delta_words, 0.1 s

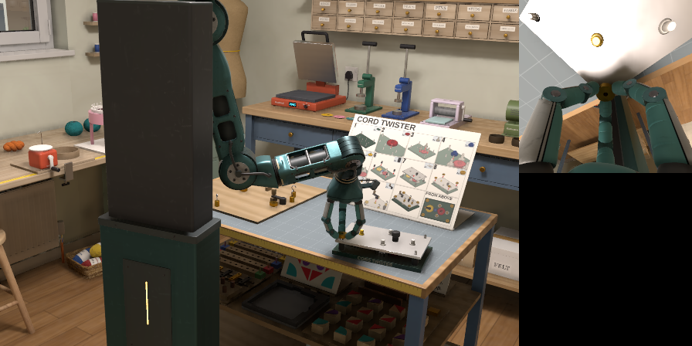R 227 592 1427, 0 100 -1, -11 -1 -99, 20, tips 0 -18 152, 16 9 152, -16 9 152. Base. Camera 651, 1 29 96, 100 -2 0

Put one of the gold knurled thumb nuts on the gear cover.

R down 1 near 1 cw 23 close 14t500512494i486491492m515492492 B500500500
